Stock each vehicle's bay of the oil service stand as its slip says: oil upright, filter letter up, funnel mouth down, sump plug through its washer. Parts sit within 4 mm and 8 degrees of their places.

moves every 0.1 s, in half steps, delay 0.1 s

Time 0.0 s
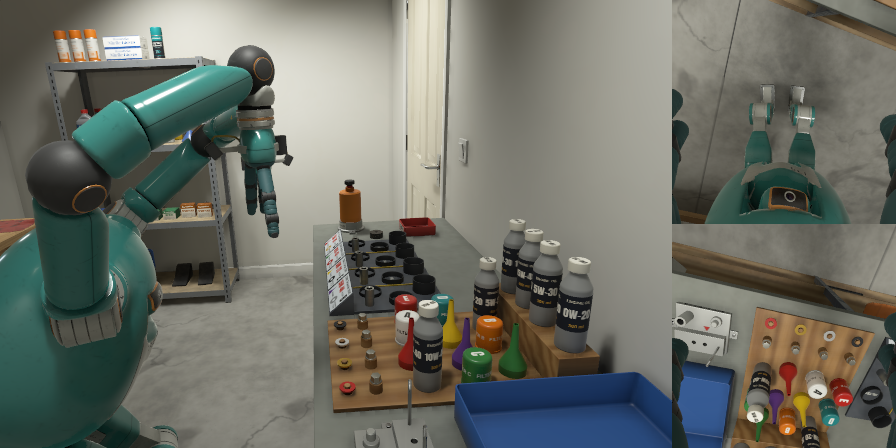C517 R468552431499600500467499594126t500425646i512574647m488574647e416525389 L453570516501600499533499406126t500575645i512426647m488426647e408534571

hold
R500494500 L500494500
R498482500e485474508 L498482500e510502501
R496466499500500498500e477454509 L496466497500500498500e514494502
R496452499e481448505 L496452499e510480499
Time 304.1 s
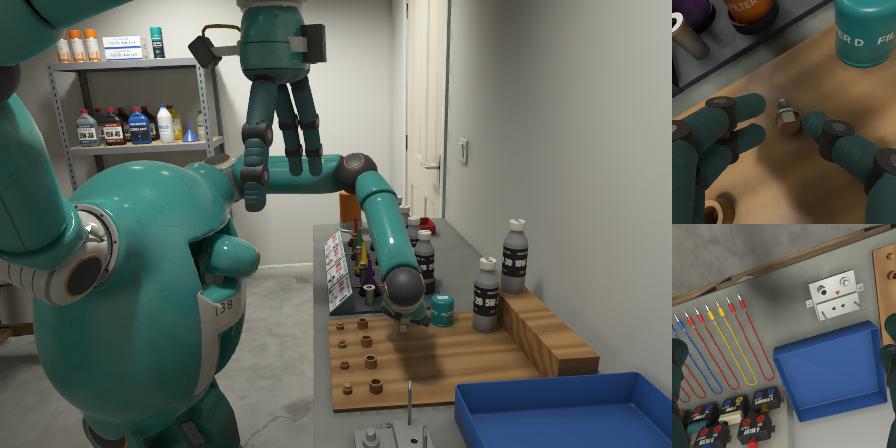C517 R487521356499600501521499598126t500425646i512574647m488574647e419492352 L535626480510565575587530462024t500521646i512480647m488480647e510548495

L500506500506494502500
hold
L499504502
hold
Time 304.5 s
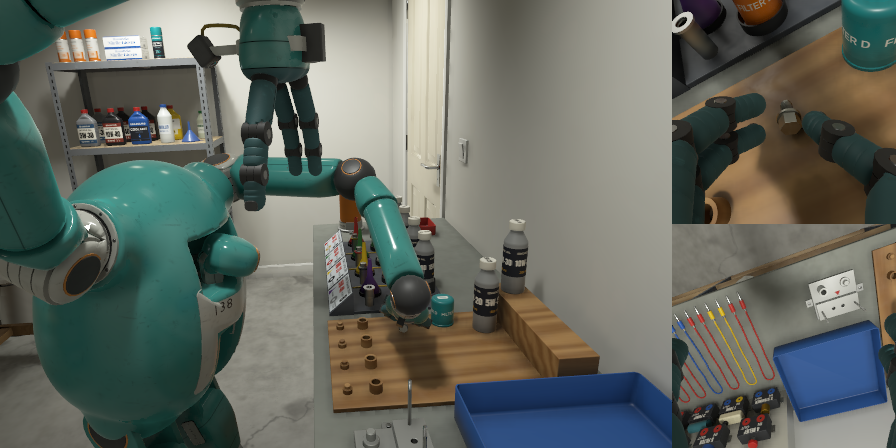C517 R487521356499600501521499598126t500425646i512574647m488574647e419491352 L535627480507562578589532467024t500521646i512480647m488480647e509550491

hold
hold
L500500500500498496500
L500502500500494493500
L499504502499494490500
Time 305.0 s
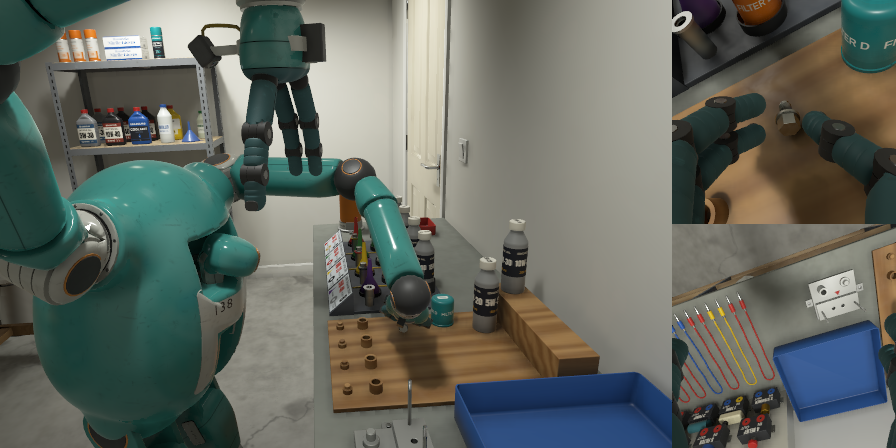C517 R487521356499600501521499598126t500425646i512574647m488574647e419491352 L535627480507562578590530468024t500521646i512480647m488480647e509550491

L501506503499494490500
L500508504501494491500
L500510504501494491500
L500516507500496493500
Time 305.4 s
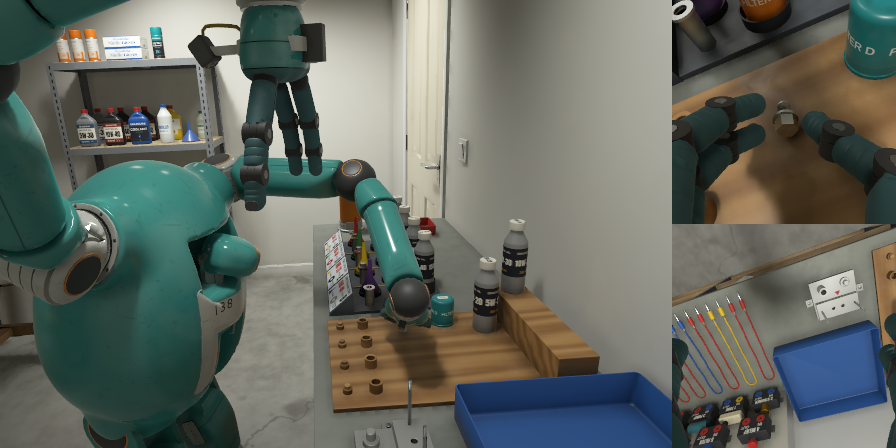C517 R487521356499600501521499598126t500425646i512574647m488574647e419491352 L535629481508561579593525472024t500521646i512480647m488480647e509550491

L501522510
L500522512500498500500
L501516510
L500512507
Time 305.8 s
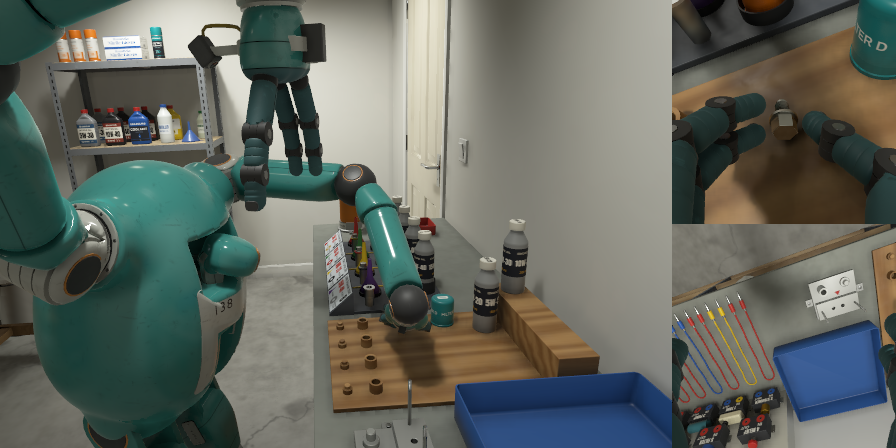C517 R487521356499600501521499598126t500425646i512574647m488574647e419491352 L535633483507561579594522474024t500521646i512480647m488480647e509553492

L501512506
L500508504
hold
L500500500
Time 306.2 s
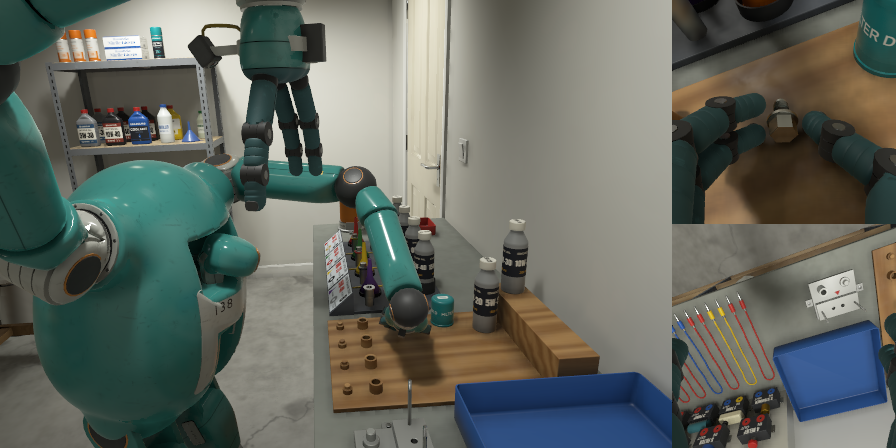C517 R487521356499600501521499598126t500425646i512574647m488574647e419491352 L535635484507561579594522474024t500521646i512480647m488480647e509554492

hold
Lt500497501m500503501
hold
Lt500497501
Lt500495500m500503501
Lt500495499m500503500
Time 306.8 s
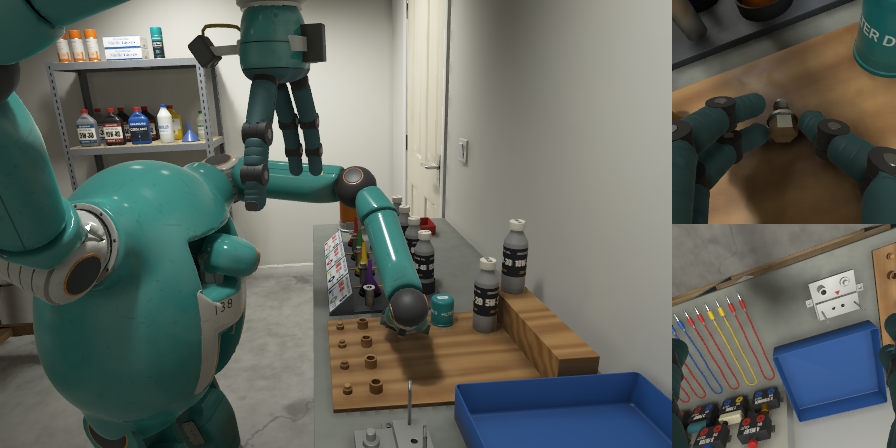C517 R487521356499600501521499598126t500425646i512574647m488574647e419491352 L535635484507561579594522474020t500518647i512480647m488482647e509554492

Lt500494499m500504500
Lt500494499m500505499
hold
Lt500495499m500505499
